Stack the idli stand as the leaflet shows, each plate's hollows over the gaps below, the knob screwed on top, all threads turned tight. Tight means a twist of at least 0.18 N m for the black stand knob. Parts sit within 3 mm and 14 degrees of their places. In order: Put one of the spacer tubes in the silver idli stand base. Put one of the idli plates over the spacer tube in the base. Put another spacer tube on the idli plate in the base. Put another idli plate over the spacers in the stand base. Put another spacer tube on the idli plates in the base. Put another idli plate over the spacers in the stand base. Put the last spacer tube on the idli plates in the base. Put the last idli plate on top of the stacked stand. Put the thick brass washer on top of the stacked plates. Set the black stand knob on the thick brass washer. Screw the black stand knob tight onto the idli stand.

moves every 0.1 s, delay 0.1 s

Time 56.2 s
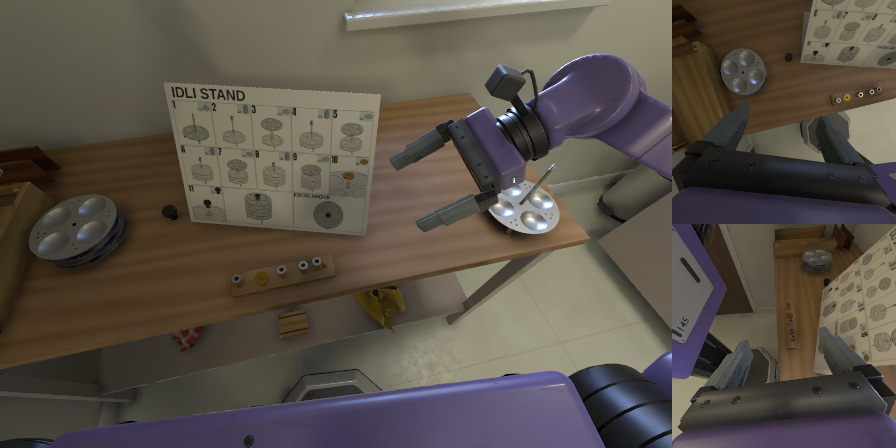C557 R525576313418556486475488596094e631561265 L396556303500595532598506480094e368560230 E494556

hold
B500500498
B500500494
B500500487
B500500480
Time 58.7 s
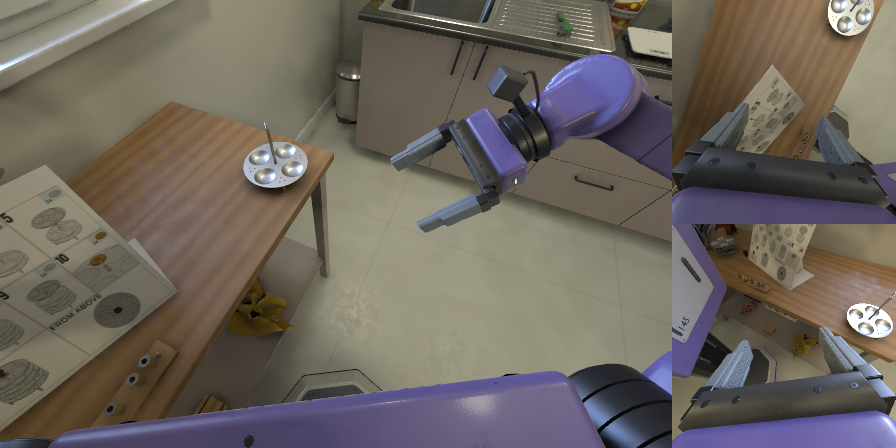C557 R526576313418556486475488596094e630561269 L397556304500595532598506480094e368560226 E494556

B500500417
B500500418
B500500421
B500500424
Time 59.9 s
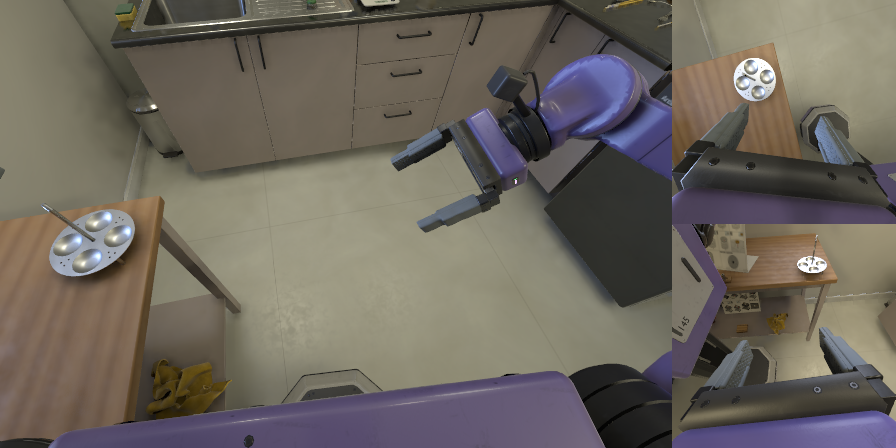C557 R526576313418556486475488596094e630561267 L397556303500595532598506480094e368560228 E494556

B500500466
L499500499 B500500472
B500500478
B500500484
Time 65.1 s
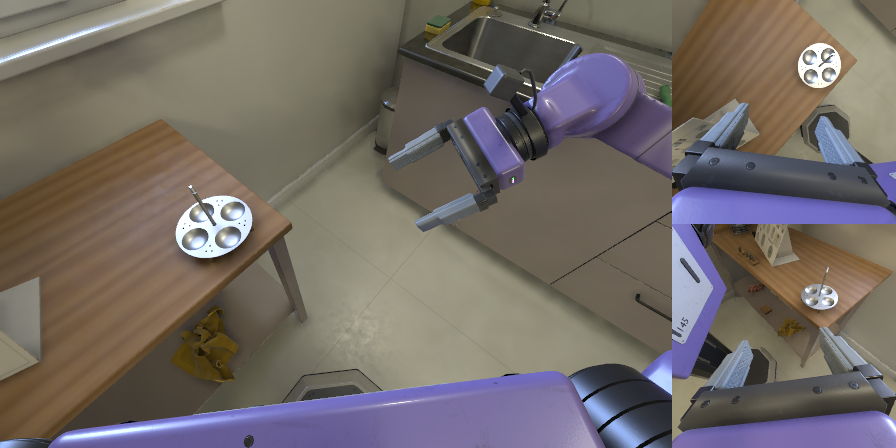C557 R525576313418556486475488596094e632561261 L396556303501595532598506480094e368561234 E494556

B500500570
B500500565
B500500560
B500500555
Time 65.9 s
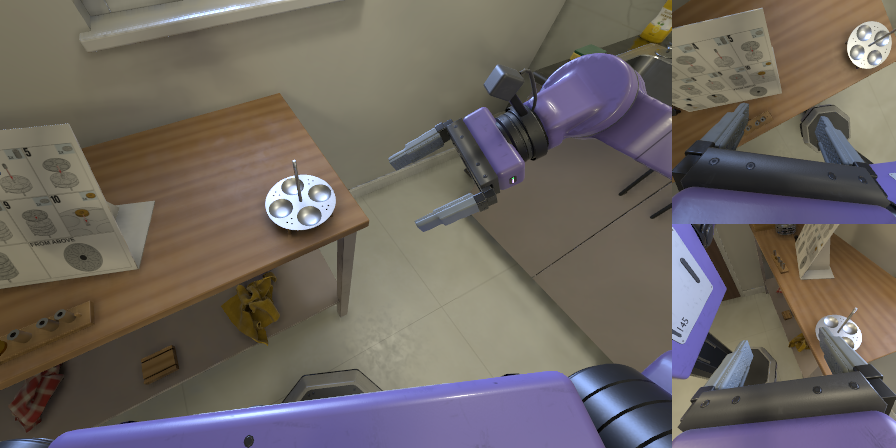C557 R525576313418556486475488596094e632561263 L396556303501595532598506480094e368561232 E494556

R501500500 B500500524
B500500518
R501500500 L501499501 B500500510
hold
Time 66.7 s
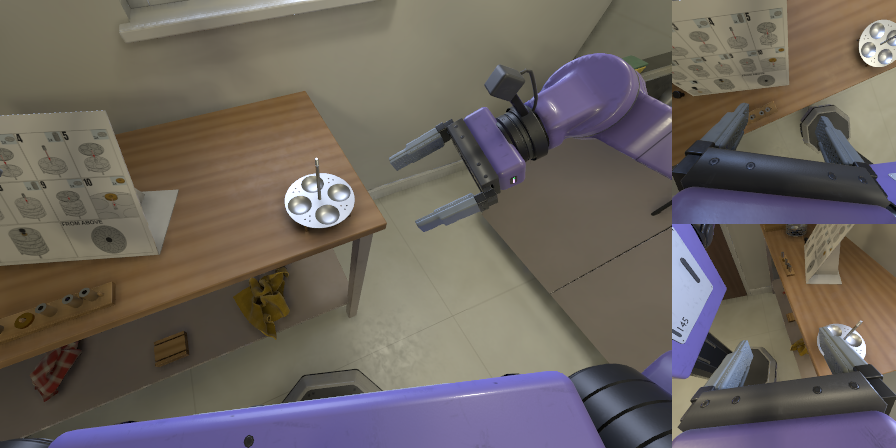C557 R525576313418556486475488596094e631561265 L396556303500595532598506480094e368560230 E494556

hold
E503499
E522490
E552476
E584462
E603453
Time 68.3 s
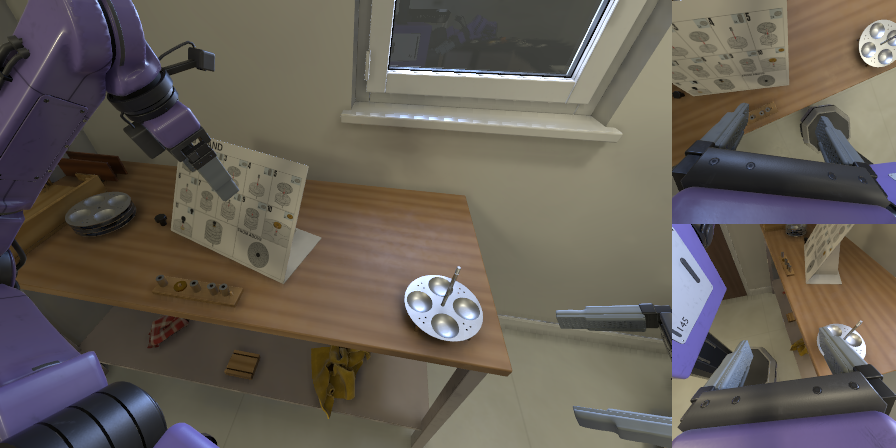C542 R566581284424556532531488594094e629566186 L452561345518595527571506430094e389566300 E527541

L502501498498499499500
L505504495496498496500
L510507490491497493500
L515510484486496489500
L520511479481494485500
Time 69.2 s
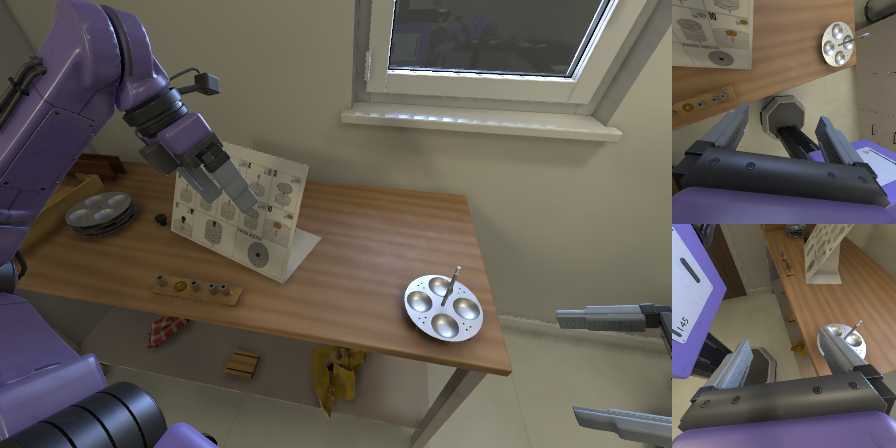C542 R566581284424556532531488594094e629566186 L462566335540592499576466444094e388569298 E527541

L534485463452481474500
L533474466445479473500
Re499500500 L530462474439477473500e491516486
L525450485433476473500e490515484
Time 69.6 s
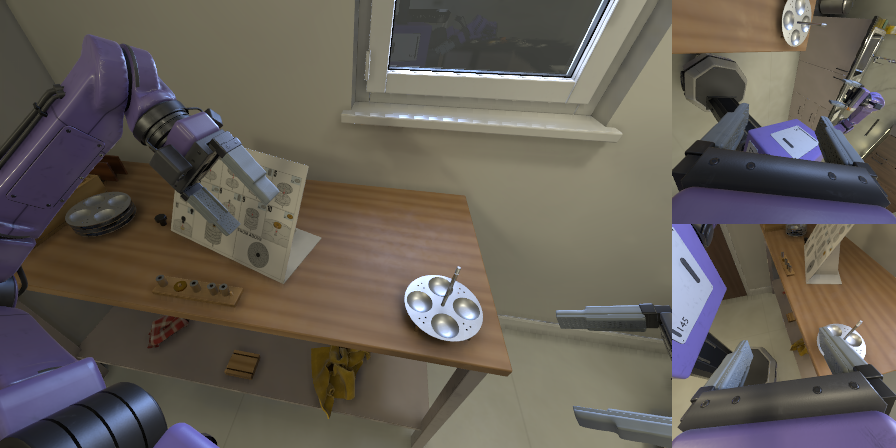C542 R566581284424556532531488594094e629566186 L473561323568566467567426490094e386573296 E527541

L518441501427475474500e489513481
L509436519422475475500e488511478
L498436540418476475500e489510476
L487442560415477475500e488508473
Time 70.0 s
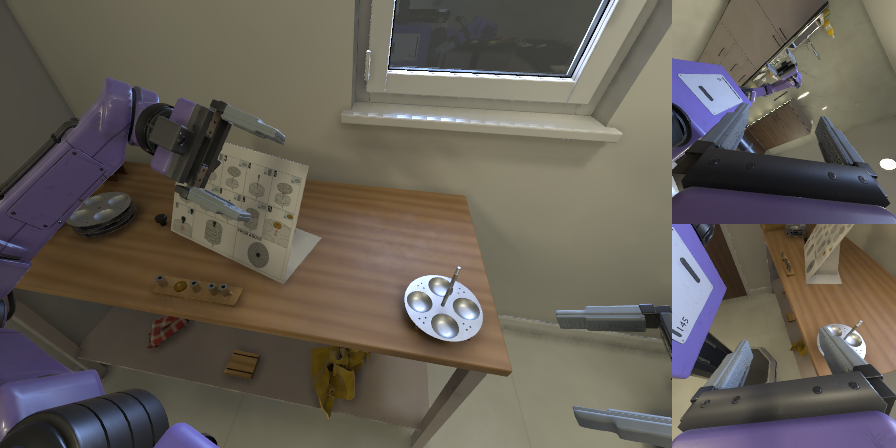C542 R566581284424556532531488594094e629566186 L479543323590510458537434565094e383578291 E527541

L474453579412478474500e489505472
L462470594410479473500e489501470
L450491604409480471500e490499469
L439514607410480470500e491495469
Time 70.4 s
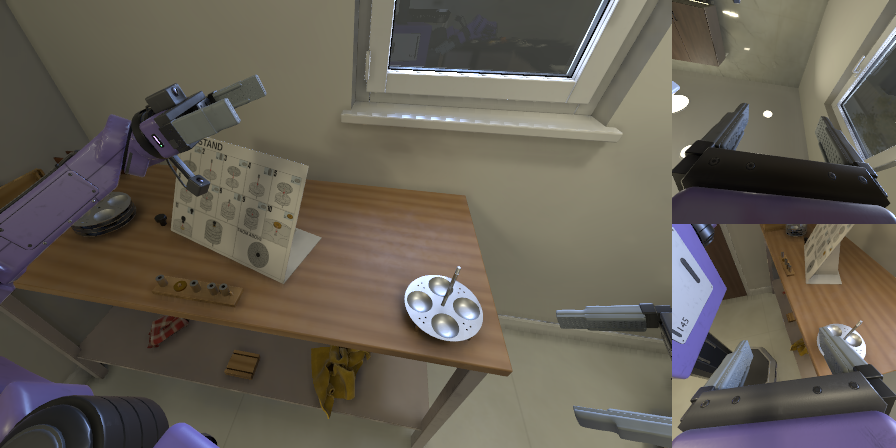C542 R566581284424556532531488594094e629566186 L471528347591459498508513599094e380579283 E527541

L431537604411480468500e491491468
L424559595414479466500e492490469
Re500500501 L421577581417478464500e495486470
L420592563420476463500
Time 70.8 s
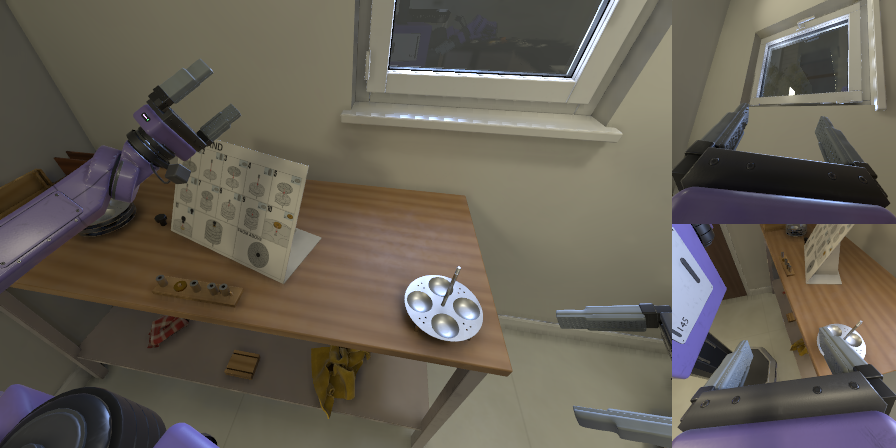C542 R566581284424556532531488594094e629566186 L450539380569459560511588547094e377577273 E527541

L422602542424475463500
L426606522428473464500
L432604502433472466500
L437598485438470468500e502477480
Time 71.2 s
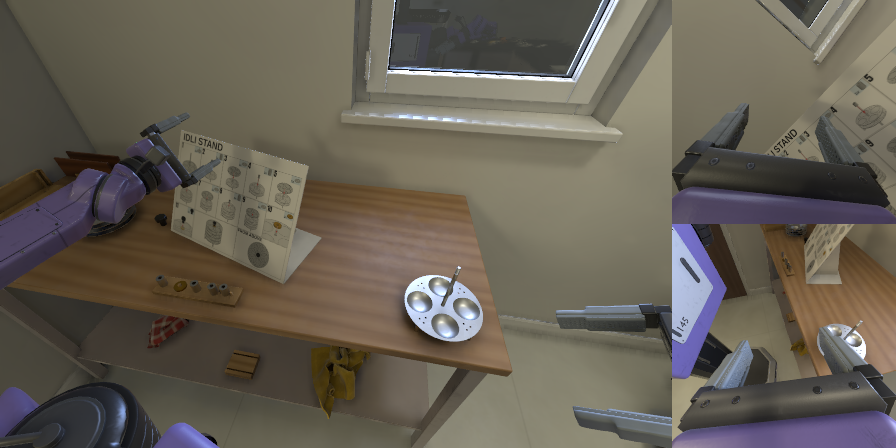C542 R566581284424556532531488594094e629566186 L426571394539503592546586477094e376571265 E527541

L444588470444470470500e503477480
L449575460449469473500e504475480
L455561454455469476500e506473483
L461548452460470480500e506475484
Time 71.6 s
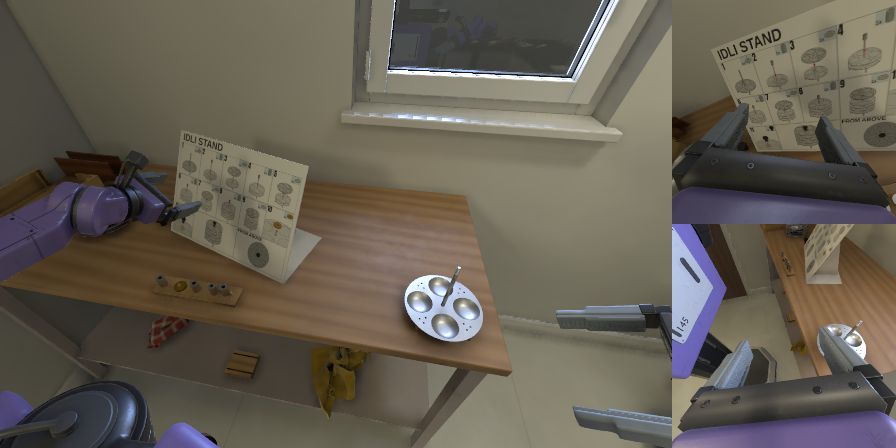C542 R566581284424556532531488594094e629566186 L408599385518550585581542458094e377564258 E527541

L467537452466473483500e507476486
L474527456471476486500e507478488
L480520461476479488500e507480491
L486513468481483491500e506483493
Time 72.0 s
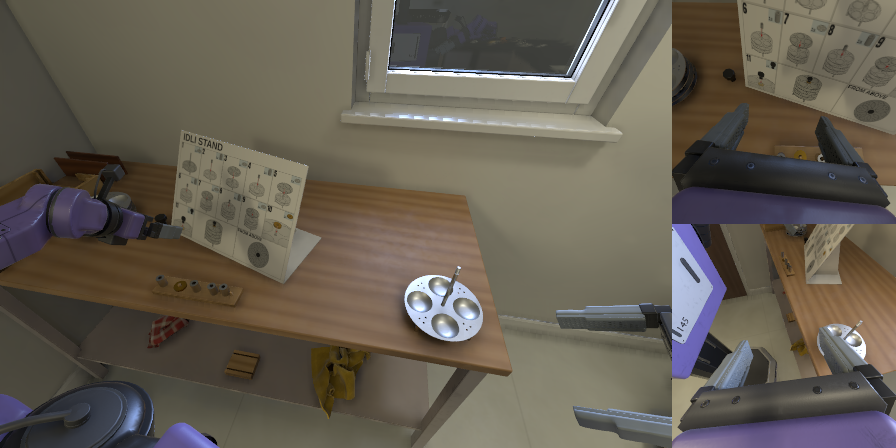C542 R566581284424556532531488594094e629566186 L397611370508576565596511475094e379557253 E527541

L491509476486487494500
L495505484491492496500
hold
L498501497498498499500
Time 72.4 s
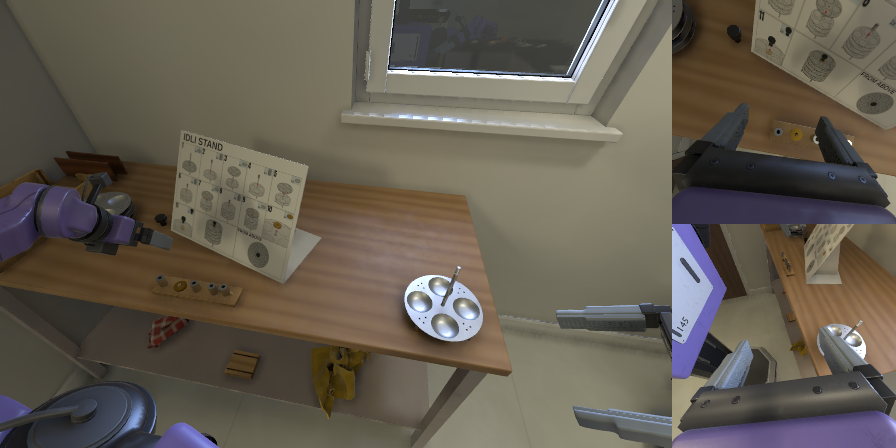C542 R566581284424556532531488594094e629566186 L394614362506584553599500488094e381552251 E527541

L499500499
hold
hold
L500512500
L500524500500500500460
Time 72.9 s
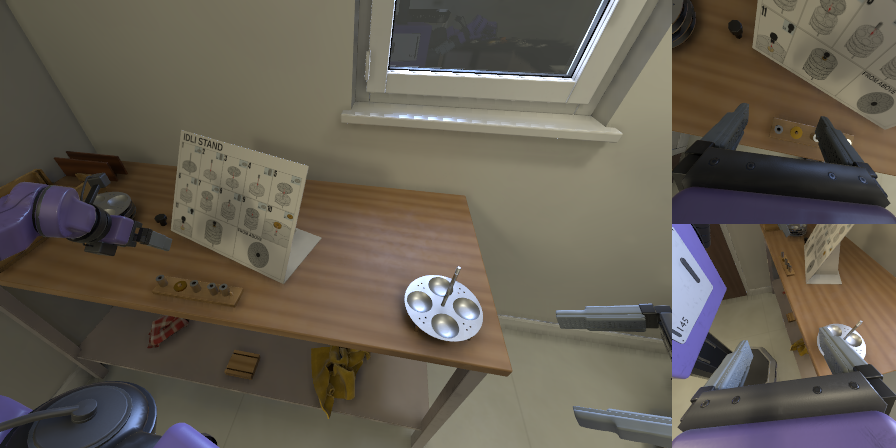C542 R566581284424556532531488594094e629566186 L394614362506585553599500489094e381552251 E527541

L500536500500500500460e497506507
L500540500500500500460e497506509
L500538500500500500475e498504510
L500531499
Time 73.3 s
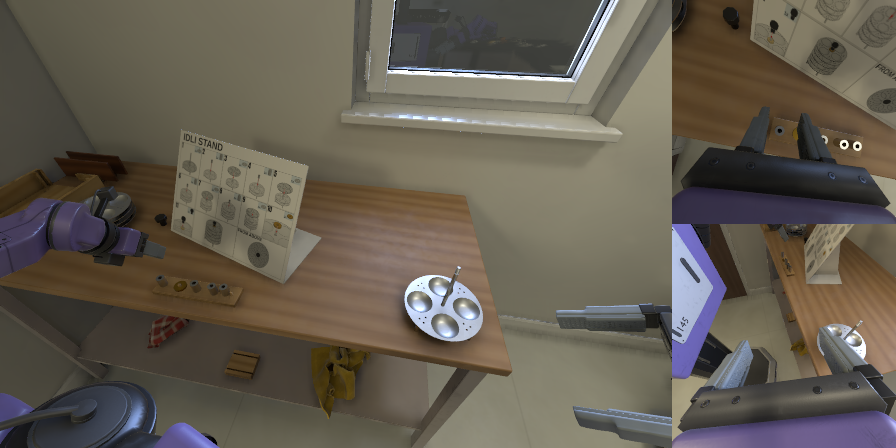C542 R566581284424556532531488594094e629566186 L394623362506585553599500489037e380554253 E527541

L500520499
hold
hold
L500501500
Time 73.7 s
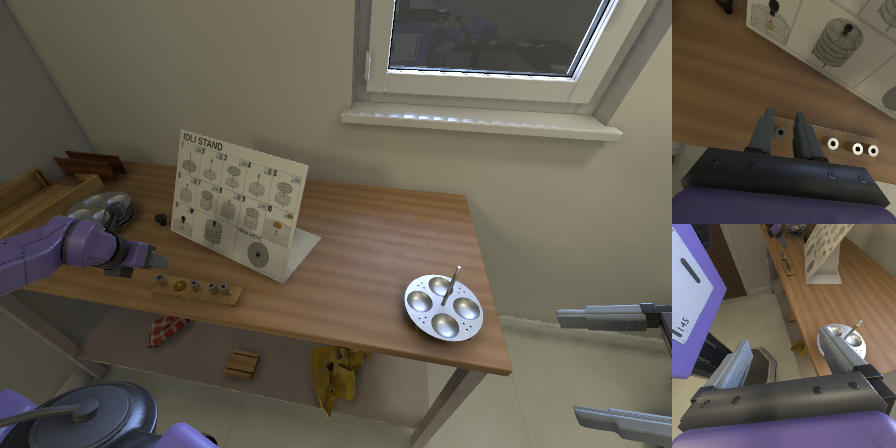C542 R566581284424556532531488594094e629566186 L394631362506585553599500489029e380555255 E527541

hold
hold
L500509494
L500518489
L500525488
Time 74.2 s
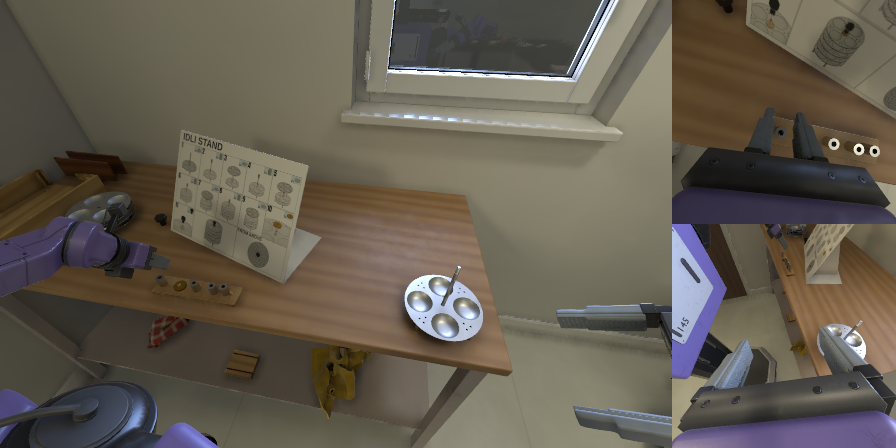C542 R566581284424556532531488594094e629566186 L394631361506585553599500489029e380555255 E527541

L500527492
L501522496
L500516499
hold
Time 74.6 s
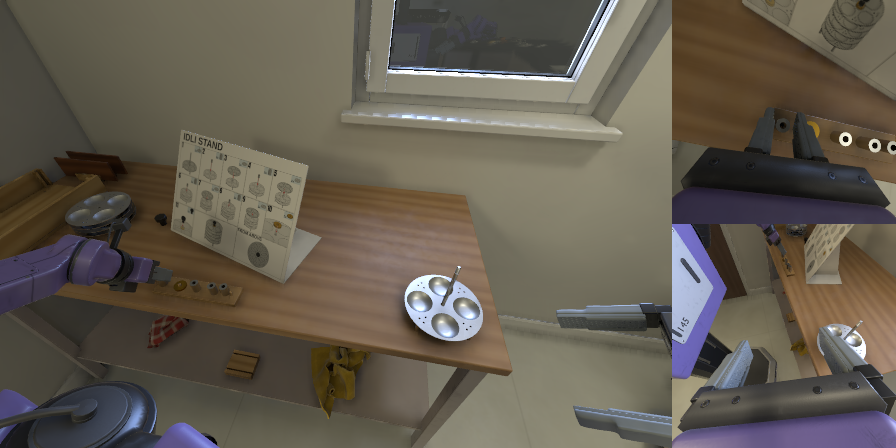C542 R566581284424556532531488594094e629566186 L394639358506585553599500489029e379556255 E527541

L500504500
hold
L500500500500500500471
L500500500
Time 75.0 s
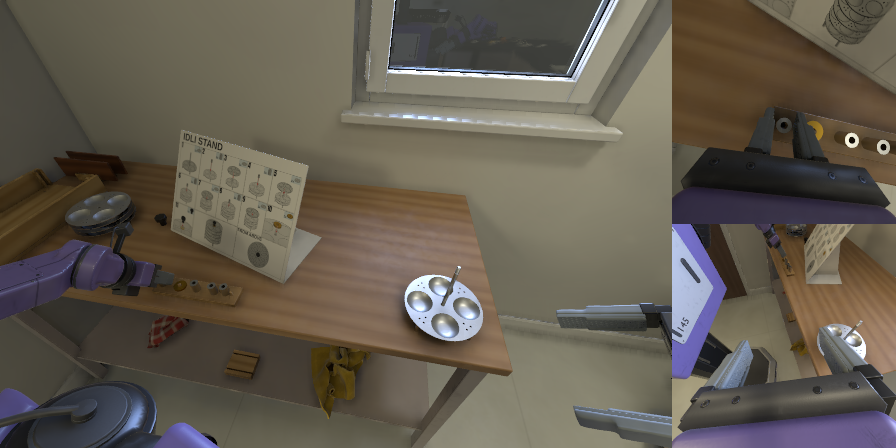C542 R566581284424556532531488594094e629566186 L394642358506585553599500489029e379557256 E527541

hold
hold
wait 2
L501489500e502494498
L504479501500501500500
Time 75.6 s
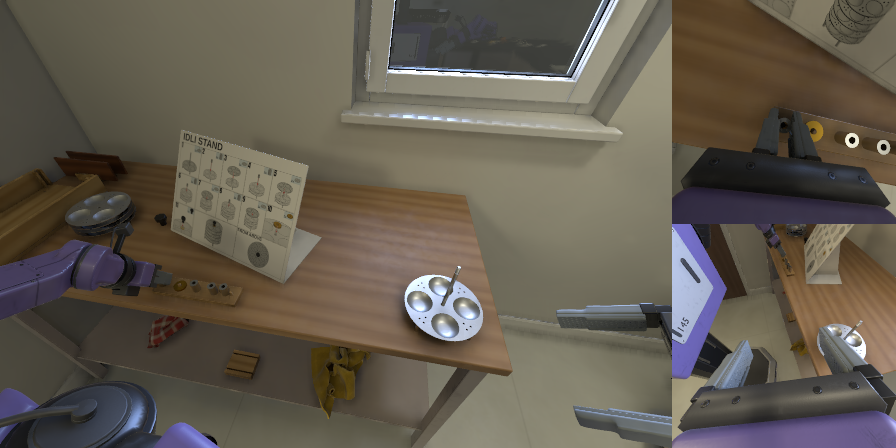C542 R566581284424556532531488594094e629566186 L394642358506585553599500489018e379557255 E527541

L518473504500505500500
L535473507500510500500
L553476509500515500500
L566479509500518500500e499501518
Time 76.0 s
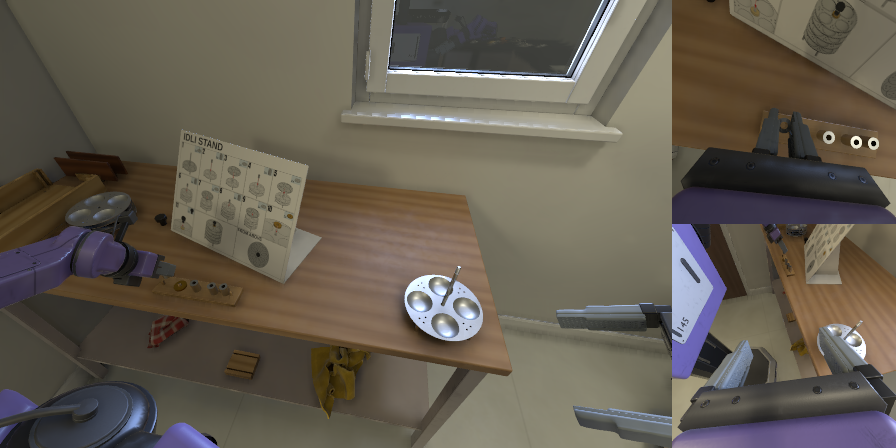C542 R566581284424556532531488594094e629566186 L401634360509585552599500483018e380555255 E527541

L573482507500519500500e499501523
L576484503500520500500
L577485499500520500500
L577485497500520499500
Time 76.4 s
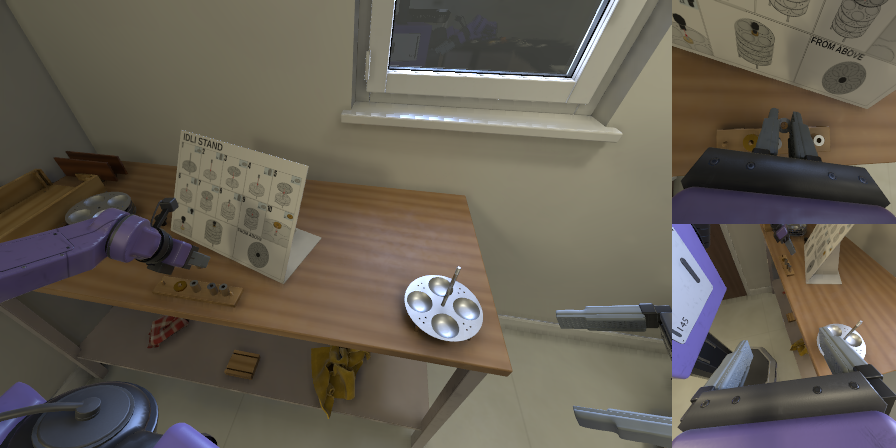C542 R566581284424556532531488594094e629566186 L423628362519585549593500463018e379556261 E527541

L576486494500520499500e501512533
L577486492500520499500e503513537
L576487490500520500500e505516541
L576487489501520500500e507521544
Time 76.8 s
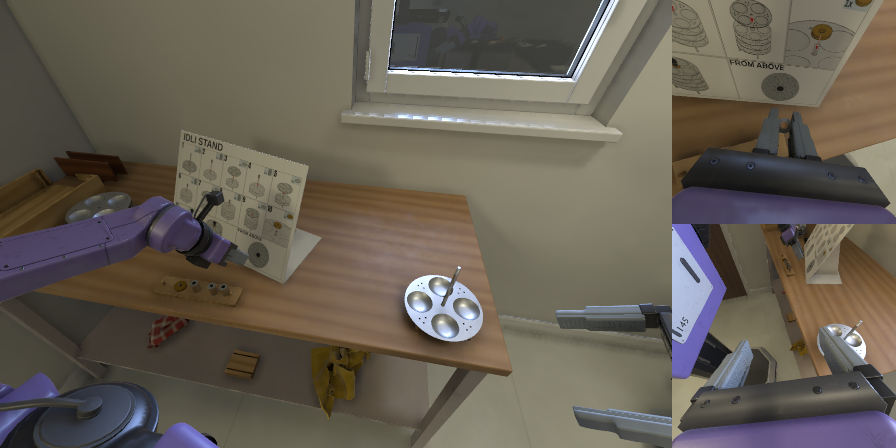C542 R566581284424556532531488594094e629566186 L448624360530585543582500443018e379560272 E527541

L576487487500520500500
L576487485500520499500
L575486485500520499500
L575485484500520499500
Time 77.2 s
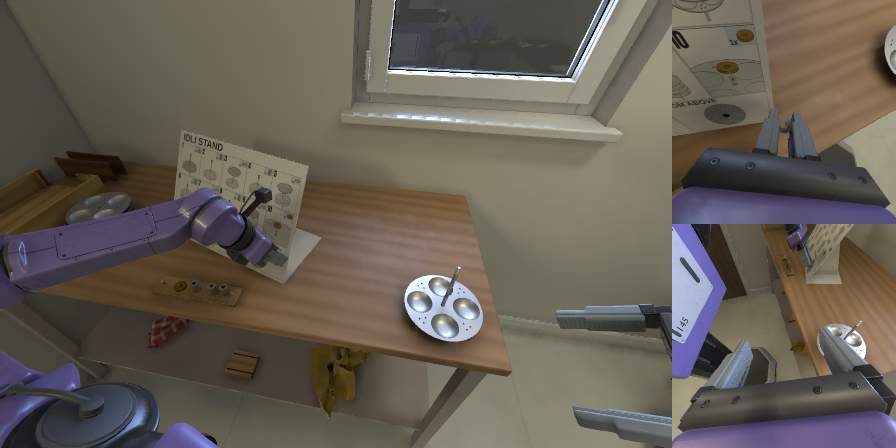C542 R566581284424556532531488594094e629566186 L473620356539585535568500426018e382568287 E527541

L575485483500520499500
L575484482500520499500e542531556
L574484483501520500500e549524554
L574484482501521500500e556520551
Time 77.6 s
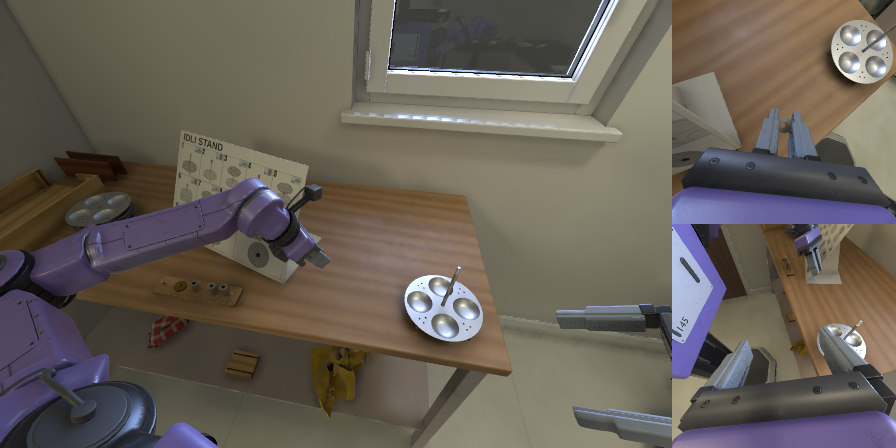C542 R566581284424556532531488594094e629566186 L496615351546585526550499413018e392580305 E527541

L574484482501521500500
L574484482500521500500
L574483483500520500500
L573482483500520499500
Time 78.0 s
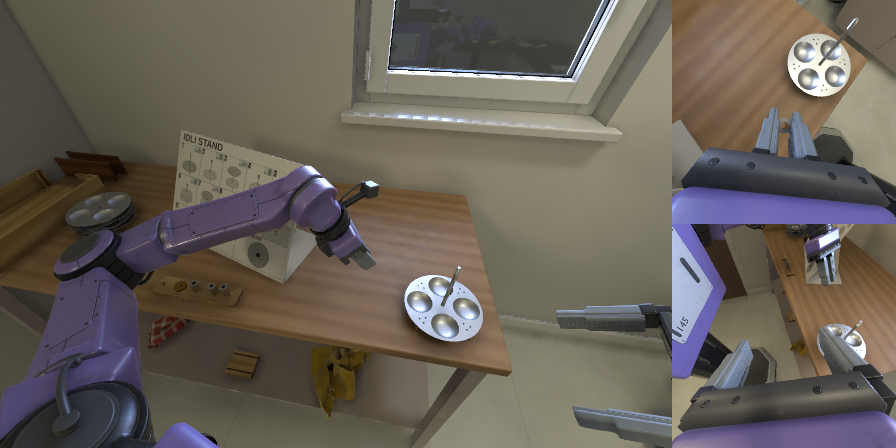C542 R566581284424556532531488594094e629566186 L520610346550585515528500404018e410585321 E527541

L573482485500520499500
L571483486500519499500
L565484489500516499500e565493513
L557487492501512499500e556495507
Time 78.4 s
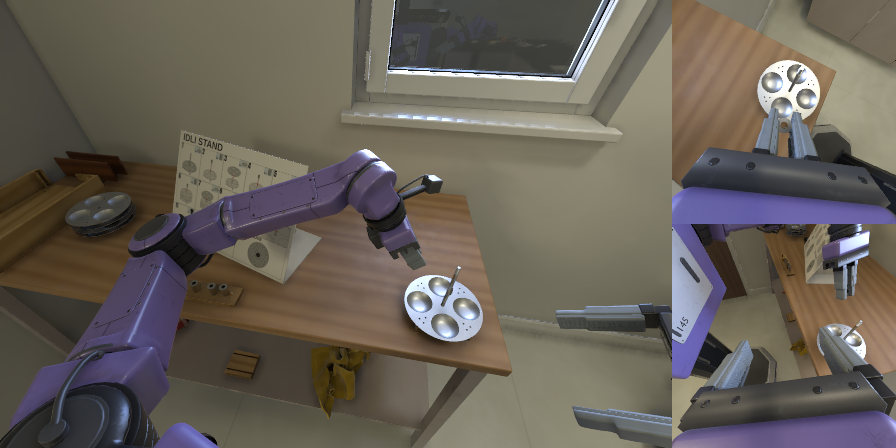C542 R566581284424556532531488594094e629566186 L543604342552585503507500400018e433584330 E527541

L547491495
L537496498500503499508
L523502500
L512506501
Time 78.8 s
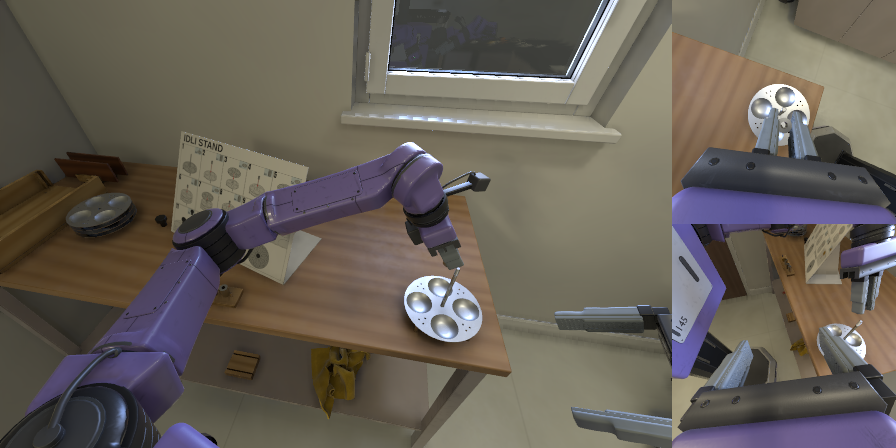C542 R566582284424556532531488594094e628567186 L558603340553585499498500400018e449583332 E527541

L504506501
hold
hold
hold
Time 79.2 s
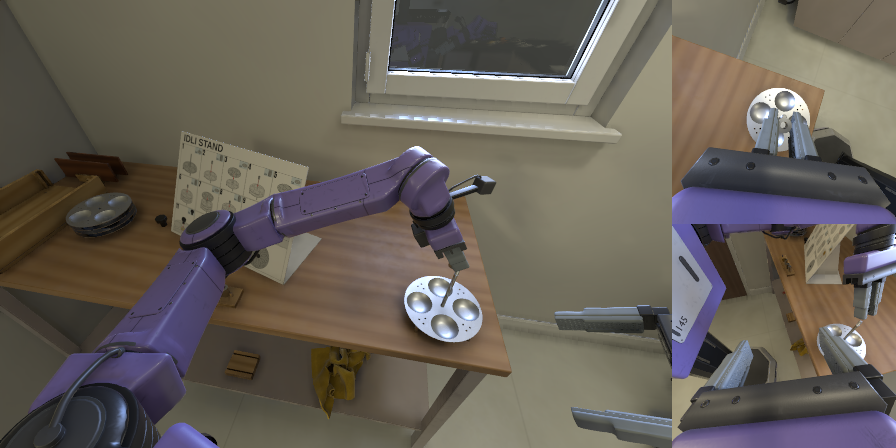C542 R566582284424556532531488594094e629567186 L560604340553585499498500400019e452584332 E527541

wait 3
L503500499
L507501499
L509501499
L508501499
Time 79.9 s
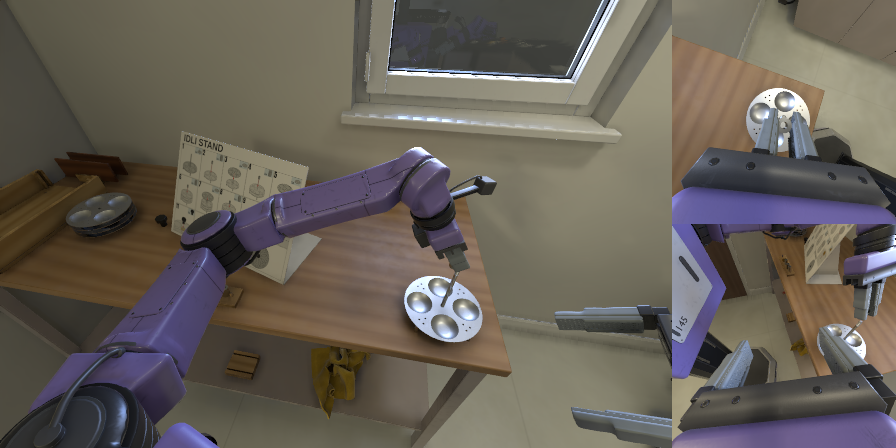C542 R566582284424556532531488594094e629567186 L561604340553585499499500400019e453584332 E527541

L505502499
L503503500
L501505500501500501500
L501508500501500502500
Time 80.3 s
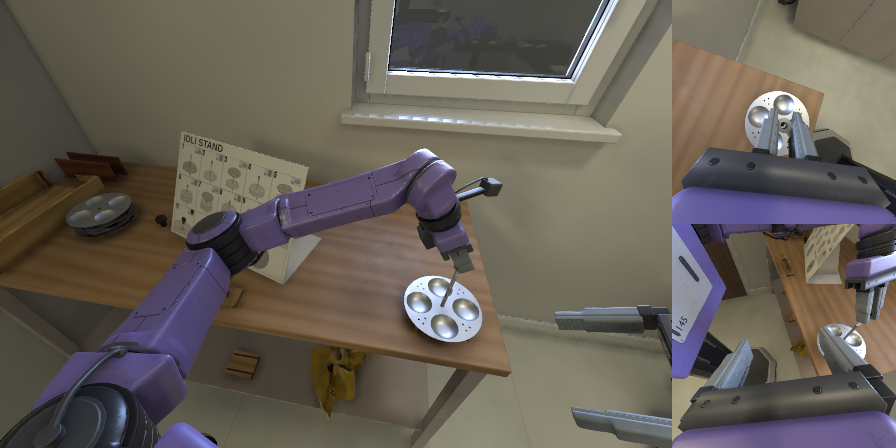C542 R566582284424556532531488594094e629567186 L563605340553585499499500400019e454584332 E527541

L501510499500500503500
L502512499500500503500
L501513500
L501513500
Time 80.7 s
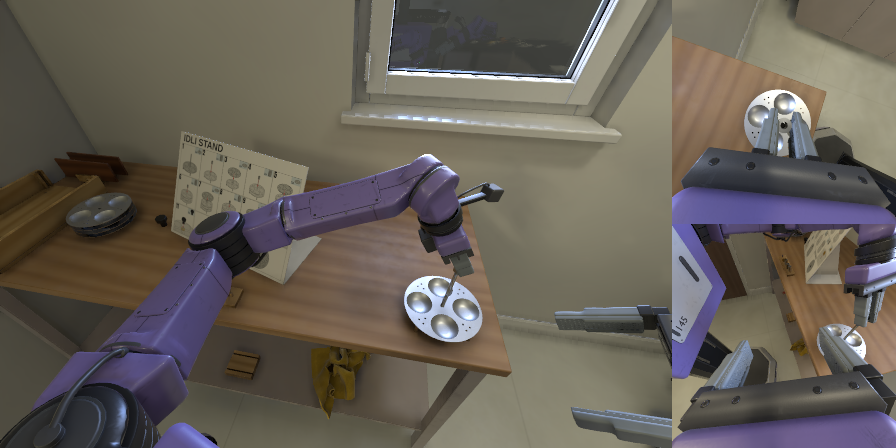C542 R566582284424556532531488594094e629567186 L564608340551586499499500400019e455584332 E527541

L500510500
hold
hold
L500500500
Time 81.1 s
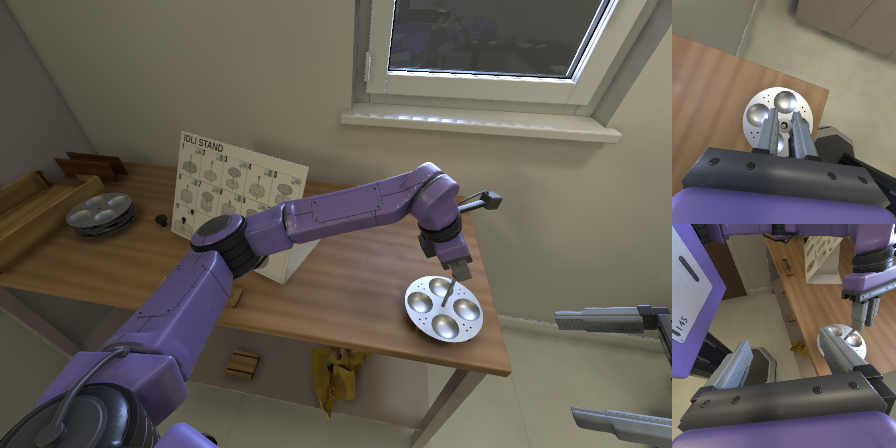C542 R566582284424556532531488594094e629567186 L564611340550586499499500400019e456585332 E527541

hold
hold
L500514500500500498500
L499530500500500497500
L499545500500500497500
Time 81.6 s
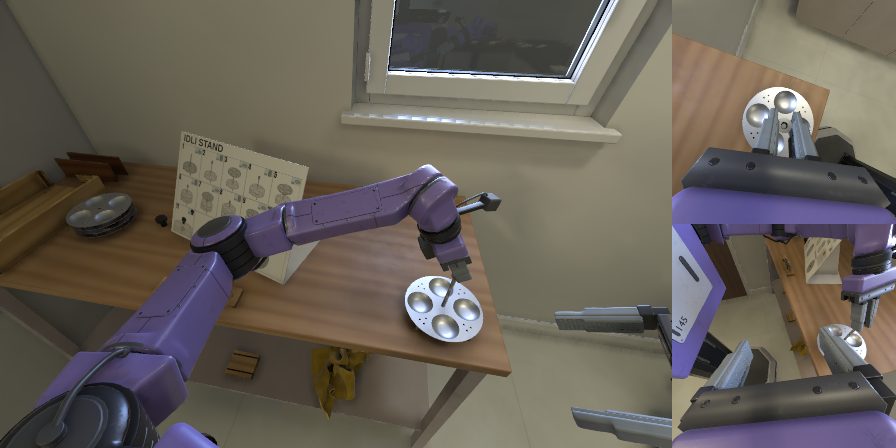C542 R566582284424556532531488594094e629567186 L564613340551586499499500400019e455586332 E527541

L499551500
L499551500e494530494
L500547500500500499500e496527494
L500538500
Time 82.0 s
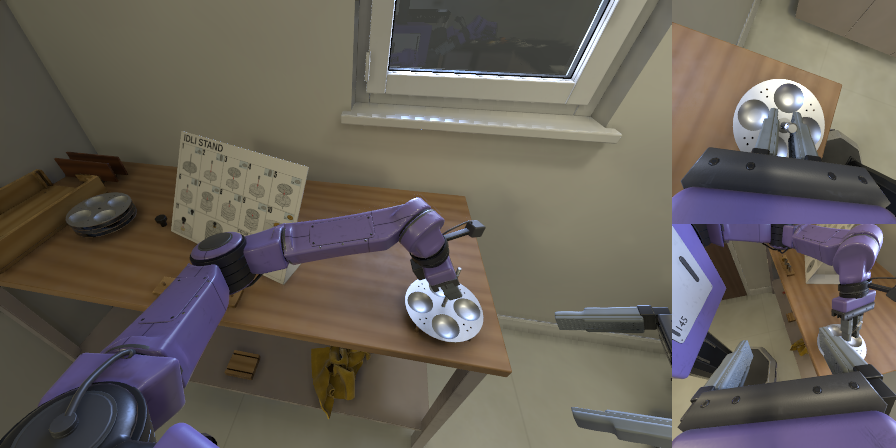C542 R566582284424556532531488594094e629566186 L564629340553585499499500400019e453594330 E527541

L500527500500500500511
L499517500
hold
hold
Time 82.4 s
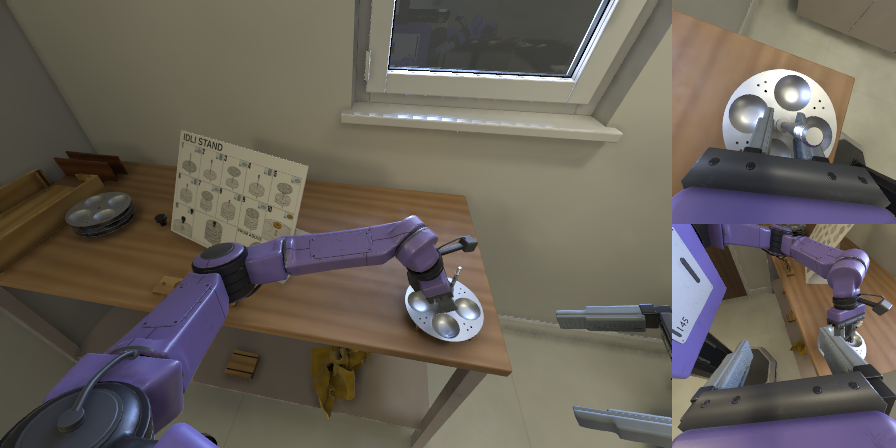C542 R566581284424556532531488594094e629566186 L564637340553585499498500400030e452599329 E527541

L499499500
L493491500500500502500
L485482500500500504500
L480474501501499504500
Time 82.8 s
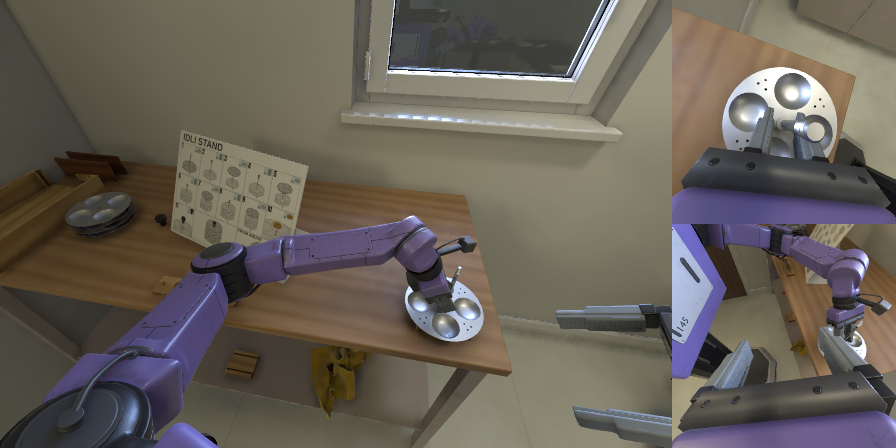C542 R566581284424556532531488594094e628566186 L563636340552585499499500400030e451599329 E527541

L477471501502499504500
L467470505505497504500
L455470509507495505503
L443474514509493506500
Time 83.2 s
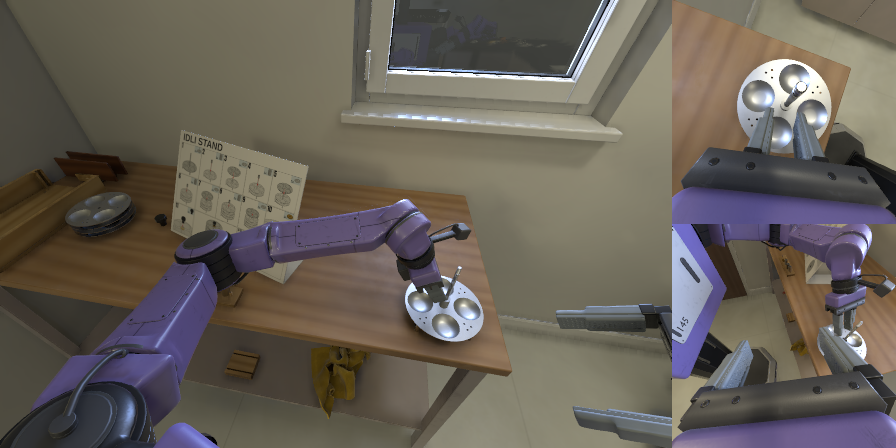C542 R566581284424556532531488594094e628566186 L554627341548588503500503400030e446593331 E527541

L434479516511493507500e448482495
L429485518512492508500
L427488518512492508500
L426491518511492508500
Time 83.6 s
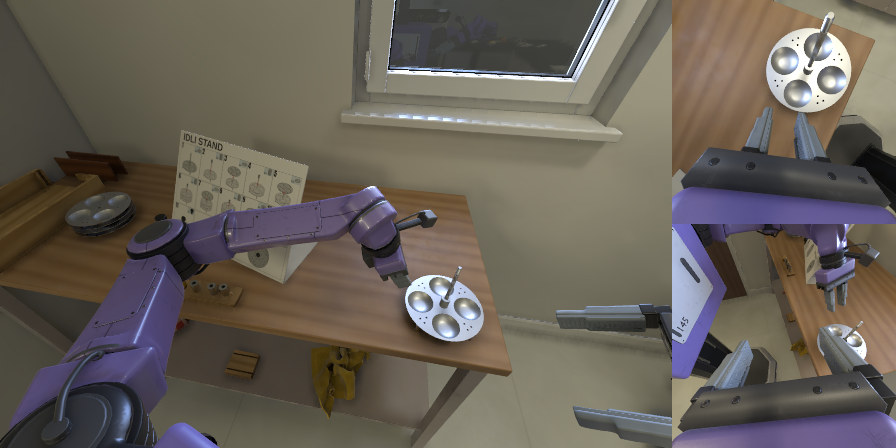C542 R566581284424556532531488594094e629566186 L534620346541590517508516402033e431587330 E527541

L425493518511492508500
L425494519512492509500
L425495519512492509500
L425496519512492509500
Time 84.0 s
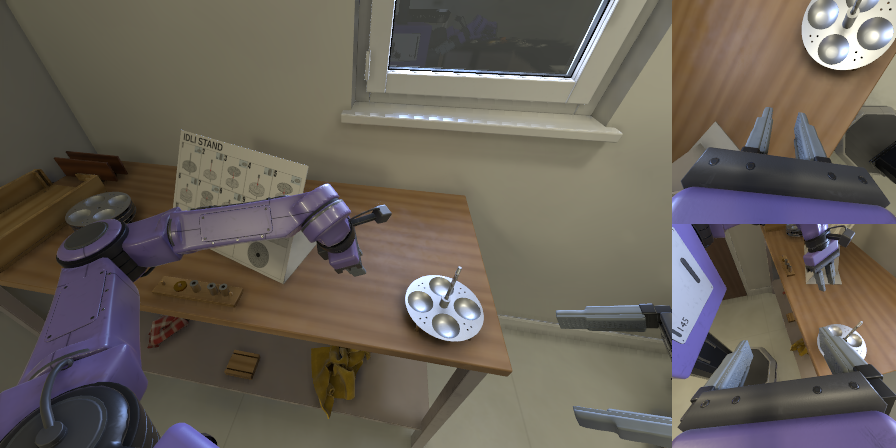C542 R566581284424556532531488594094e629566186 L510618352531589532514529405033e413581323 E527541

L425497519512492508500
L424497518512492508500
L424497518512492508500
L424498518511492508500
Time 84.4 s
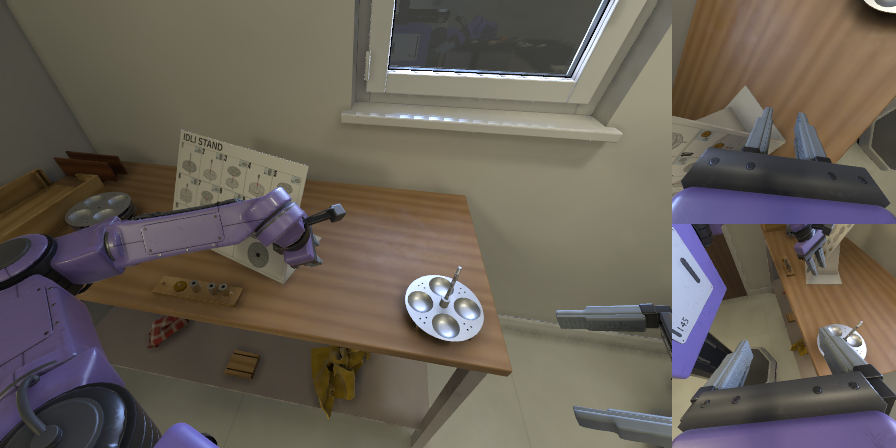C542 R566581284424556532531488594094e629566186 L486617357520586546519543412033e396578310 E527541

L425498518511492508500
L425498518512492508500e471491446
L425498518512492508500e475488446
L424498518512491508500e479488447
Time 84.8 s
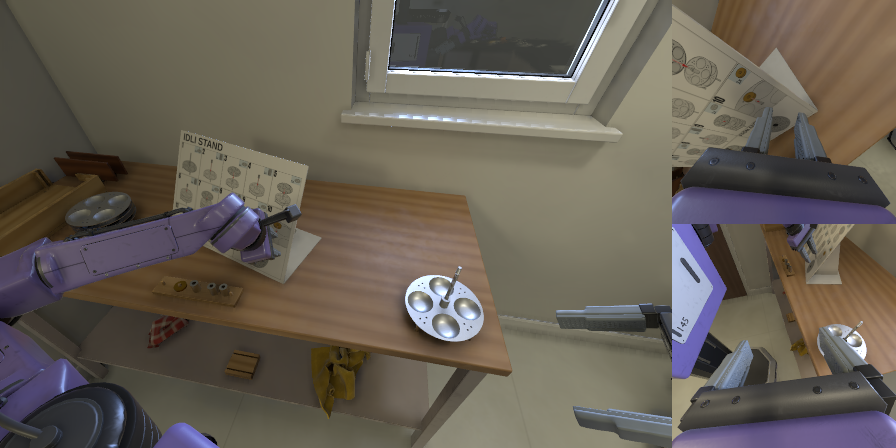C542 R566581284424556532531488594094e629566186 L462616363509581558523555420033e384576294 E527541

L424498518512491509500
L425498517512492509500
L425499517512492508500
L425499517512492508500
